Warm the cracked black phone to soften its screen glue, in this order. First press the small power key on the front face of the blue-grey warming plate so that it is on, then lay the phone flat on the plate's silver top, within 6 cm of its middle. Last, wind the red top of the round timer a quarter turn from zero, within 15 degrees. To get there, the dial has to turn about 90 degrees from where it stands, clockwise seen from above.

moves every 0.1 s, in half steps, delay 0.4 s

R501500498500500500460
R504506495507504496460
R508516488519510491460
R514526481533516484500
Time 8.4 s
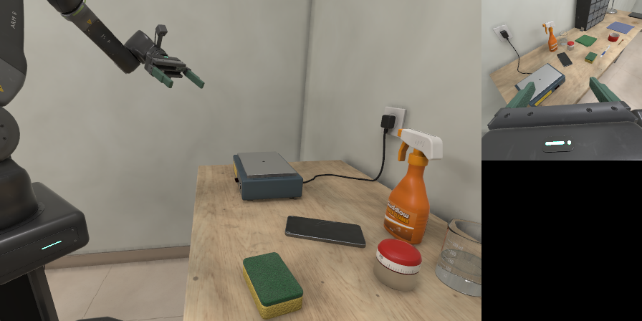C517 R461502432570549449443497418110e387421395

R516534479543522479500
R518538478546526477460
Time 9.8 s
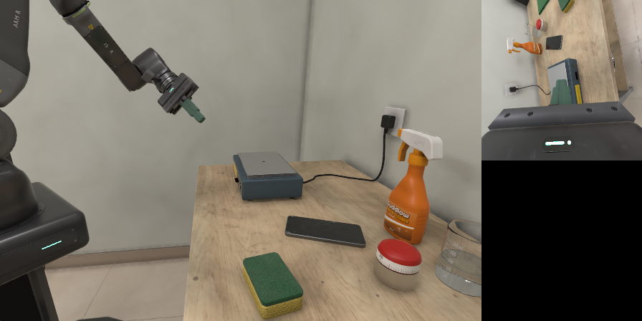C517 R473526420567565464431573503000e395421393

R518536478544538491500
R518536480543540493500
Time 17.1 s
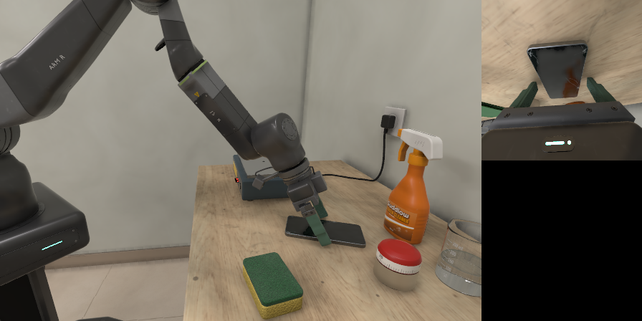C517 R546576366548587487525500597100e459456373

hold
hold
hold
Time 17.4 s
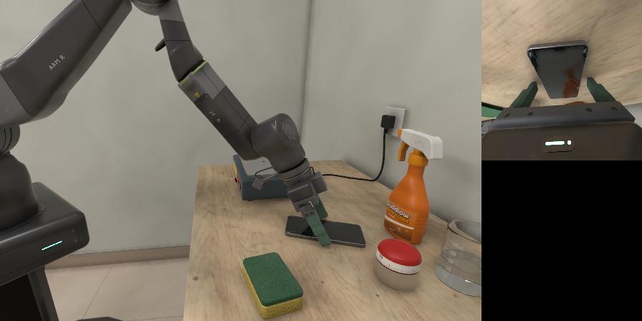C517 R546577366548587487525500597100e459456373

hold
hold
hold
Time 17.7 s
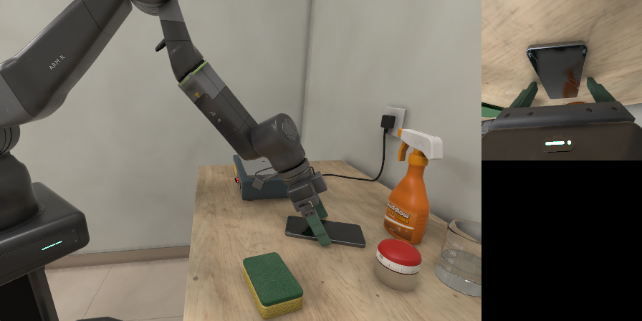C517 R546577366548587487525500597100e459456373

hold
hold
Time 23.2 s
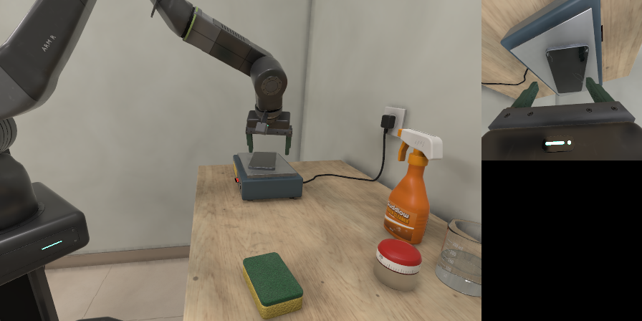C517 R521549424508589545402499520096e442441383

R543502402488516507500
R545500402486516506500
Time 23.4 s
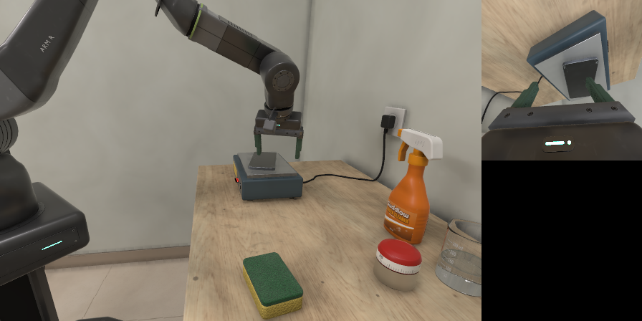C517 R527549413508591540404497527096e445442380

R543502402486516506500
R543500402486516505500
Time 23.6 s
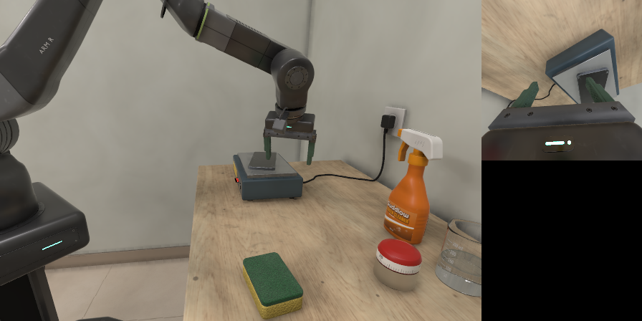C517 R532549402509593535406497533096e448444376

R544500400486516505500
R543500402486514506500
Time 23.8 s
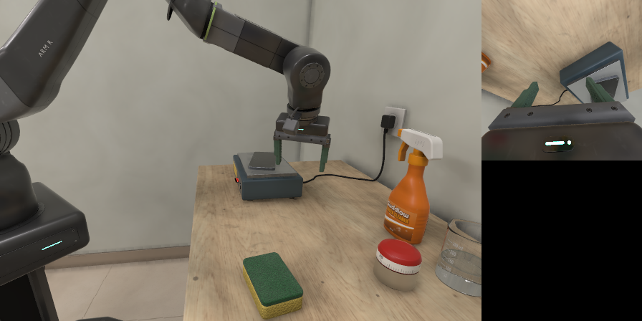C517 R537550391508595530408496539096e452447373

R543502402486514506486
R543502402486516505500
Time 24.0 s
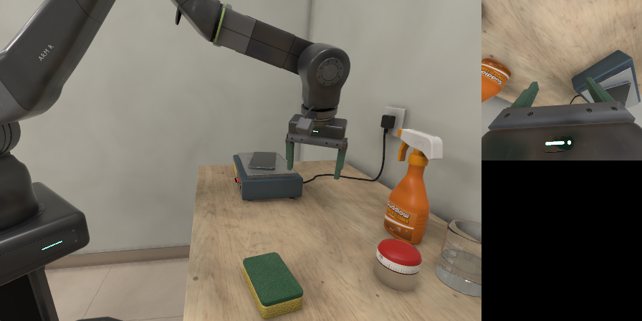C517 R542550380507597524410495544096e455450369

R541504401486516505500
R540512407486516505500
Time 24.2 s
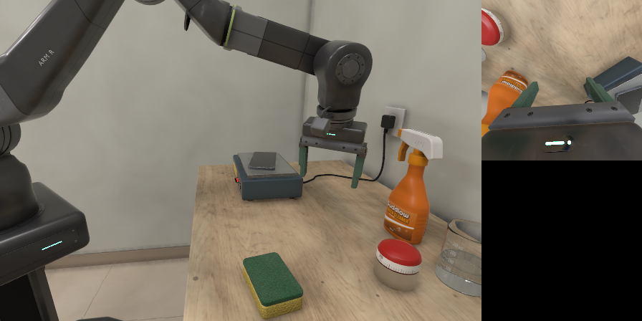C517 R548550369507598519413496550096e459454365

R537520419486514505500
R525520440491510504500
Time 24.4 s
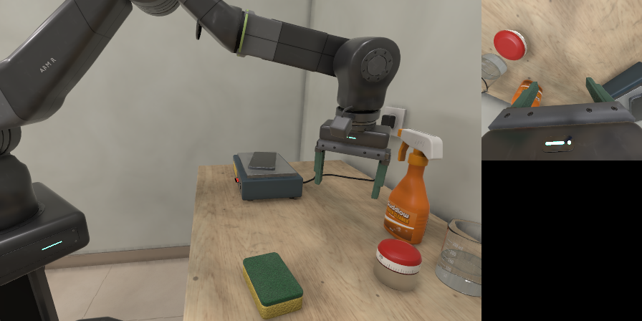C517 R553550359504599514416496555096e463460362

R514516462493506502500
R505510481496504501500
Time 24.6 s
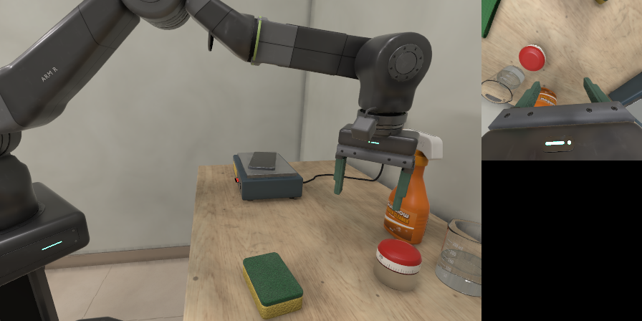C517 R558551348503600508420497560082e468466358

R501506490
R499500496
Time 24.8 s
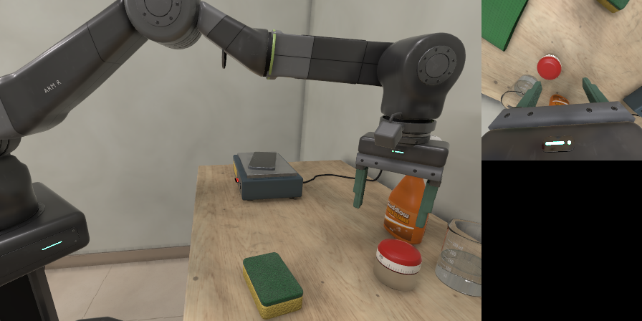C517 R562553338501600503424499564082e472475354

hold
hold
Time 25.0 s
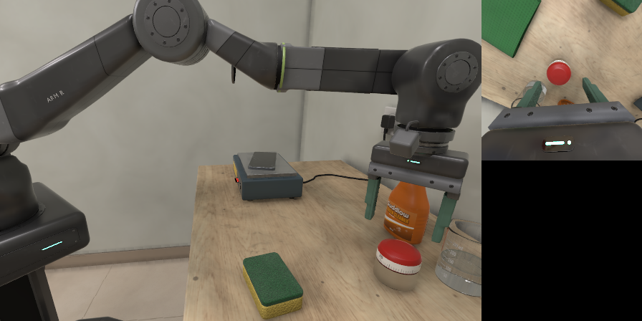C517 R564555334500600501425500566082e475481353

R498518499
R498536499
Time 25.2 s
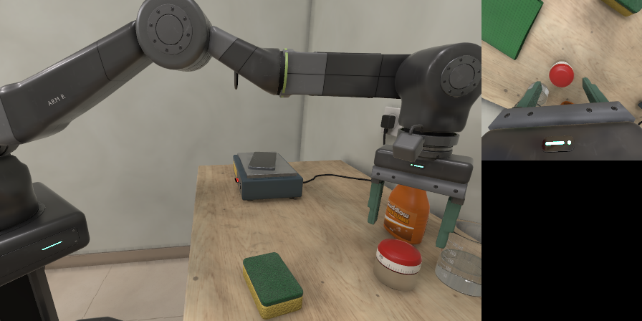C517 R565556333500600500426500567082e475482352

R496542499
R496536499
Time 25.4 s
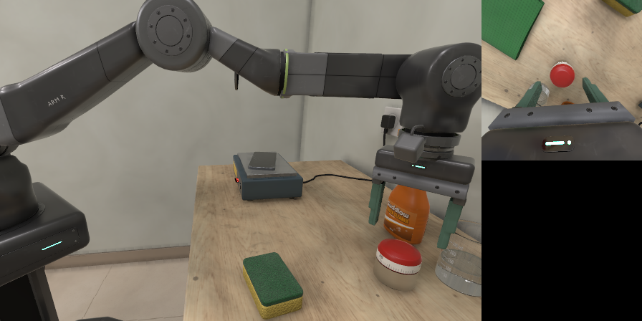C517 R565556333500600500426500567082e475482352

R496530499
R498522499
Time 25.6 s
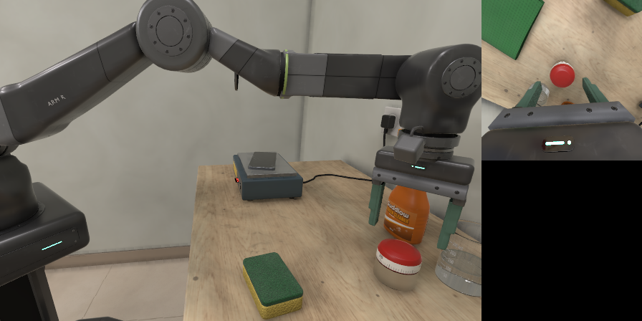C517 R565558333500600500426500567082e475483352

R498512501
hold
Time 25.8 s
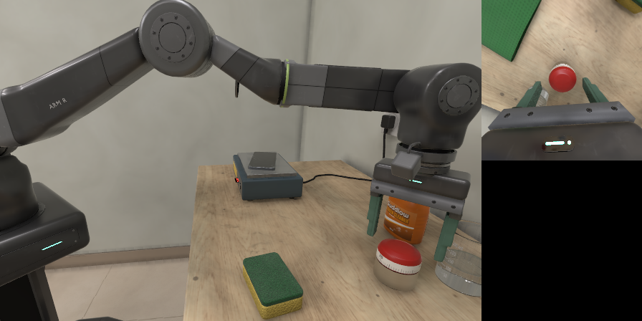C517 R565563333500600500426500567082e476485352

hold
R496496499500500500463
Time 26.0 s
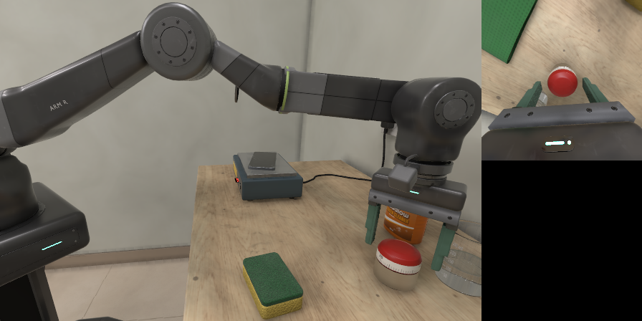C517 R565567332500600500426500567082e477486352

hold
hold
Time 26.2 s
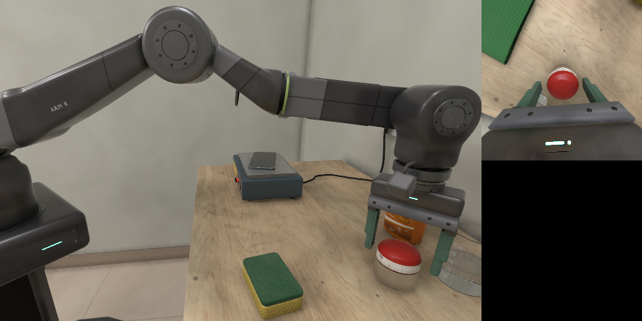C517 R565568333500600500426500567082e477487352

R498498499
hold
hold
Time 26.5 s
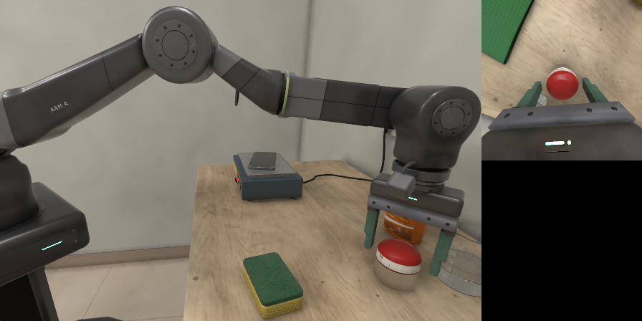C517 R565568333500600500426500567082e477487352

hold
hold
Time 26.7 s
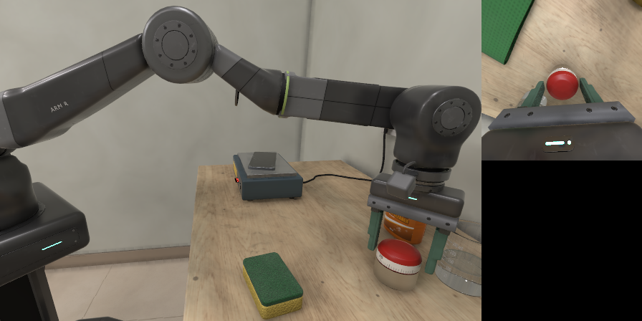C517 R565568333500600500426500567062e477487352

R498506499
R498512499500504500500
R498514499500518500500
R498514499500538500500
R498514499500560500500
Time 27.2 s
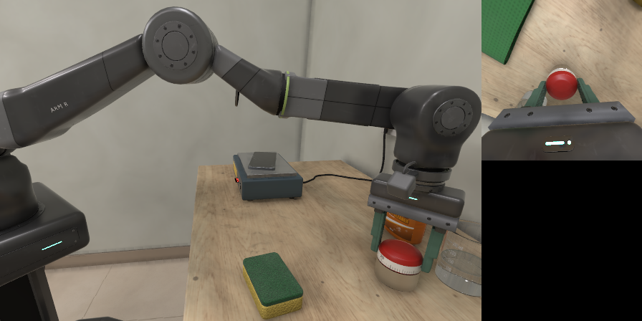C517 R565568333500600500426500567061e477487352

R498514499500576500500
R498514499500584500500
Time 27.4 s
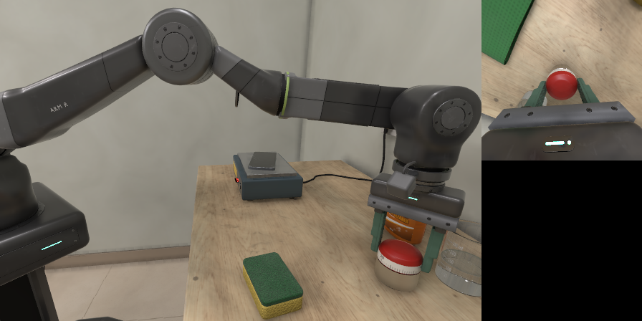C517 R565568333500600500427500568061e477488352

R498514499500586500500
R498514499500588500500
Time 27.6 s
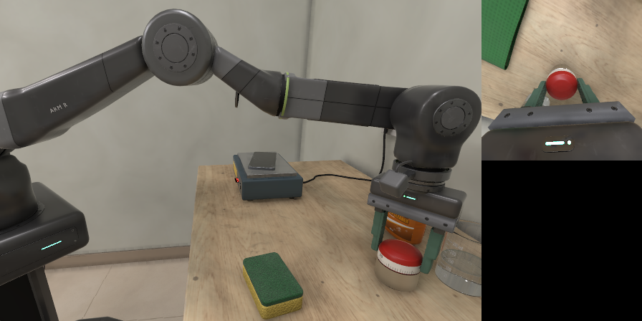C517 R565568333500600500436500577061e477488352

R498514499500588500500
R498514499500586500500
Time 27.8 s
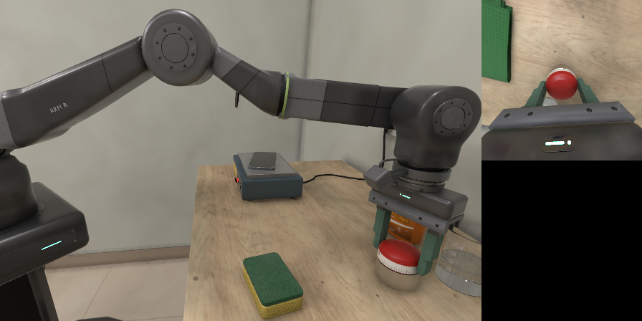C517 R565568333500600500460500592061e477488352

R498514499500582500500
R498514499500568500500
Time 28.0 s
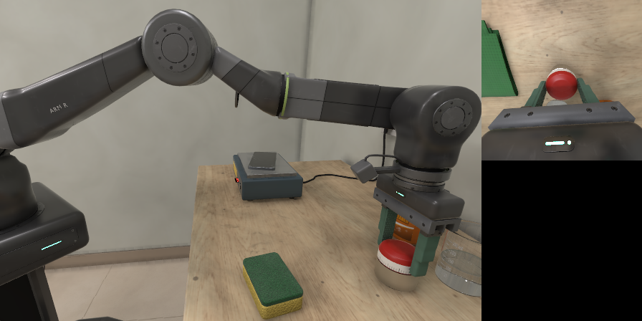C517 R565568333500600500491500600061e477488352

R498514499500550500500
R498514499500528500500
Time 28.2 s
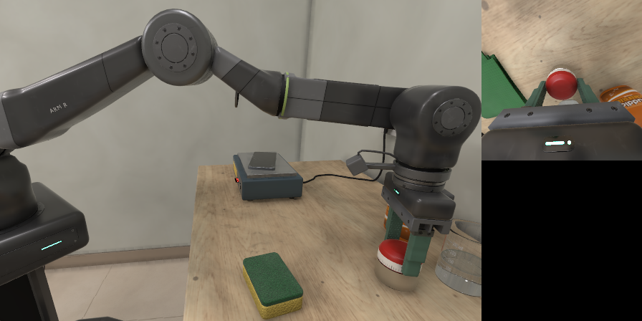C517 R565568333500600500524500597061e477488352

hold
hold
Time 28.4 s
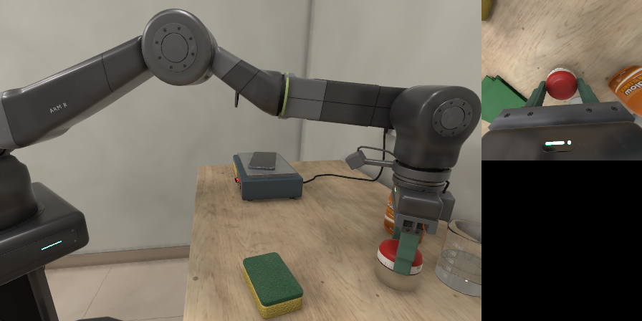C517 R565568333500600500552500585061e477488352

R498506499
R498500499500502500521
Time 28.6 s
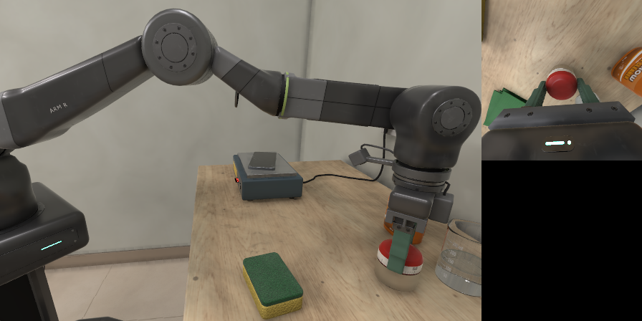C517 R565568332500600500568500574061e477488352

hold
hold
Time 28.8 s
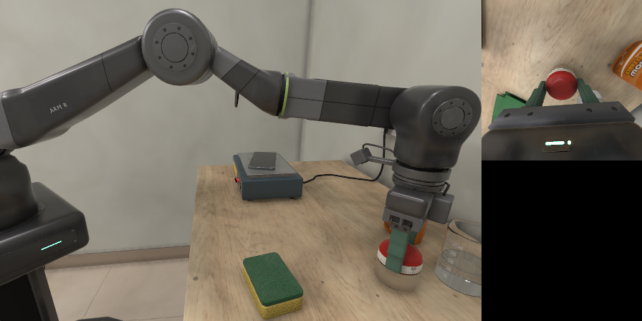C517 R565568332500600500571500571061e477488352

R496498501
hold
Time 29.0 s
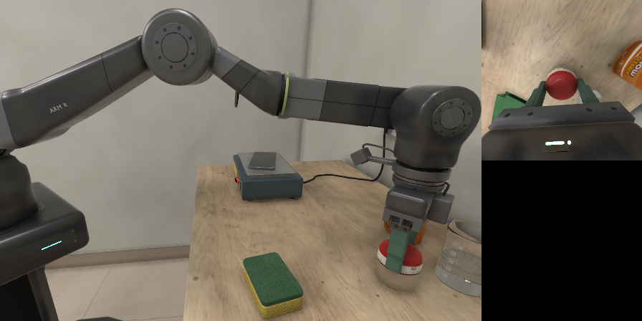C517 R565568332500600500571500571061e477488352

hold
R496494499
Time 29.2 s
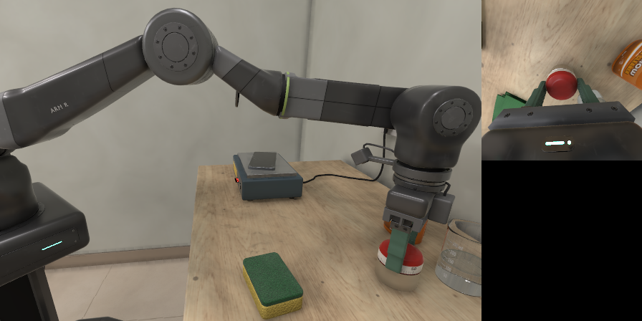C517 R565568333500600500571500570062e477488352

R498470499
R496442499499500496500
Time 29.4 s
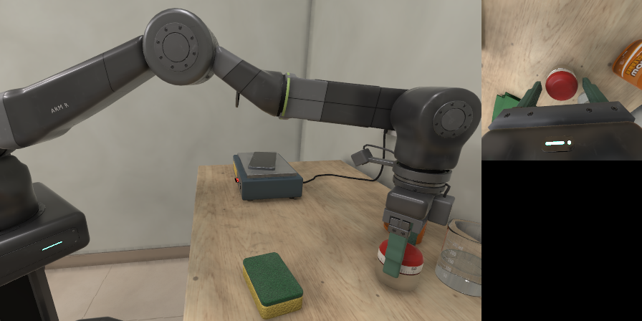C517 R565569333500600500571500570082e477487352

R485422500498500483500
R472414503497500472528
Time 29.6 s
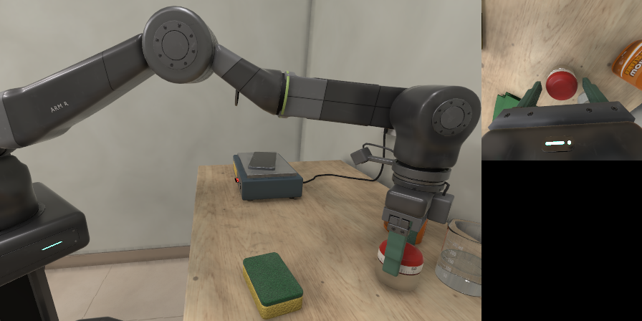C517 R565568333500600500571500570082e477487352

R450414507495500465500
R435424509495500465500
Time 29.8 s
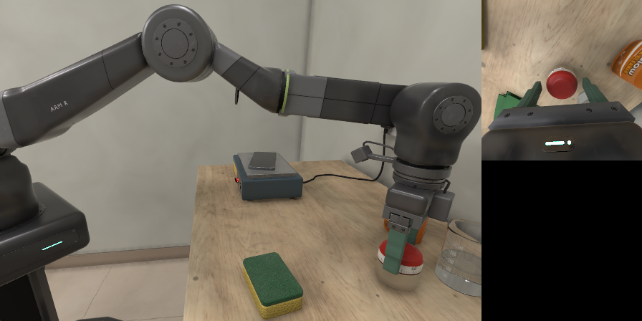C517 R565566333500600500571500570082e476486352

R440440506495500472500
R455462504497500481500
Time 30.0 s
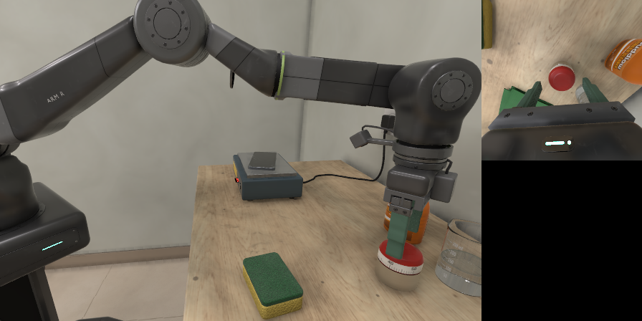C517 R564558333506600499571497570082e473476353

R476482504
R491492502501500498500
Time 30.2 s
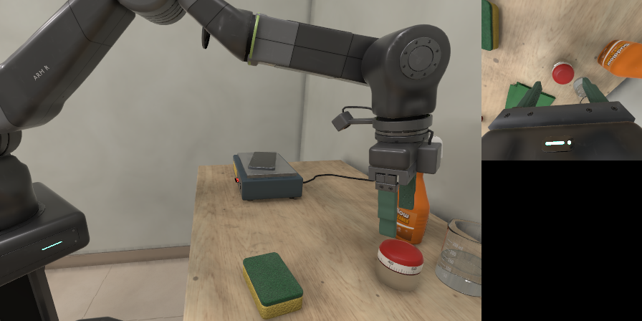C517 R559549333519598498570488570082e463459354

hold
hold
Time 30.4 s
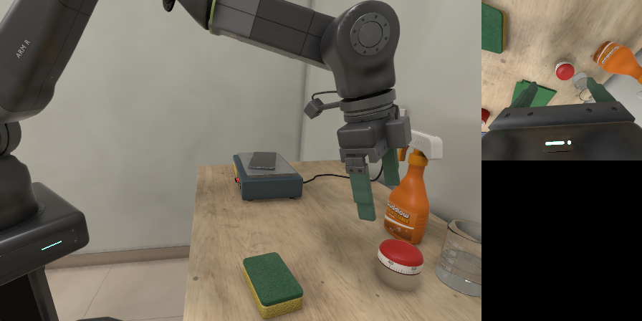C517 R553541334530595496568481571110e453447355

hold
hold
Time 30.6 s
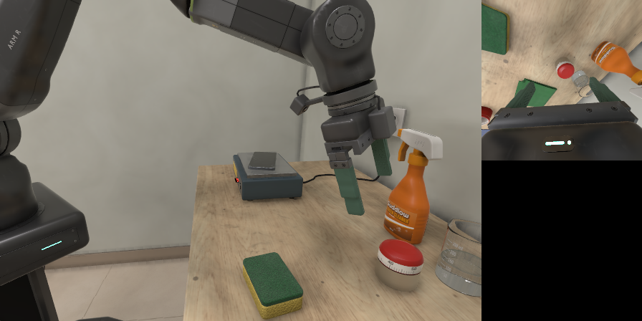C517 R550539335534594495568479571110e449443355

hold
hold
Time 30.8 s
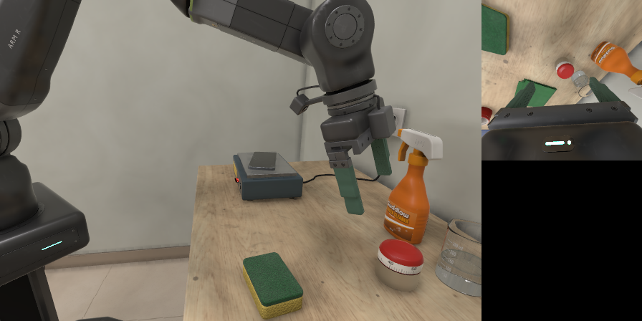C517 R550539335534594496568479571110e449443355

hold
hold
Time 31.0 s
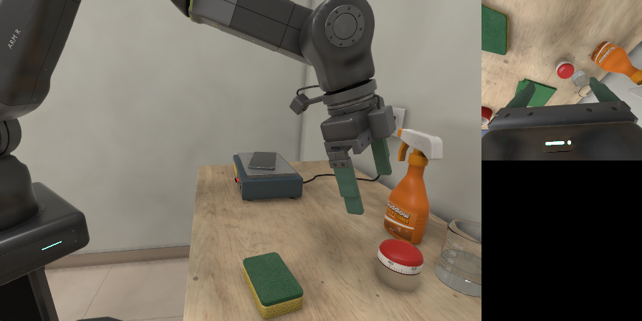C517 R550539335534594496568479571110e449443355

hold
hold
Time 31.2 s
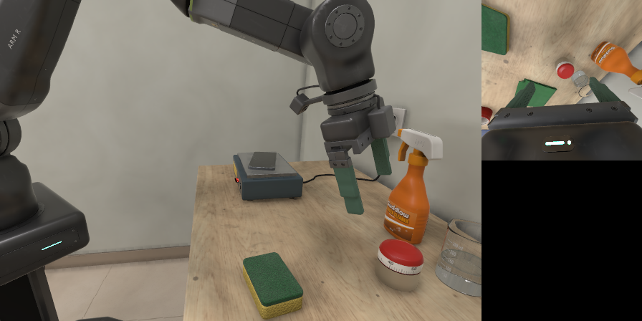C517 R550539335534594496568479571110e449443355

hold
hold
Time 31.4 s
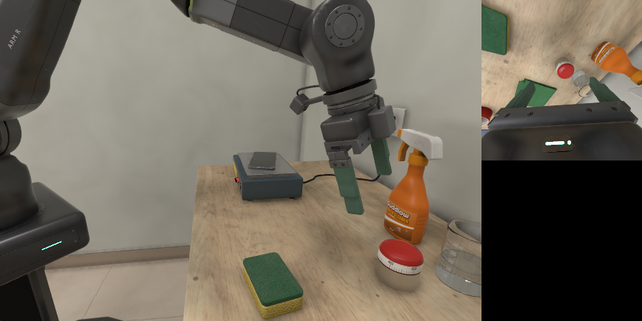C517 R550539335534594496568479571110e449443355

done
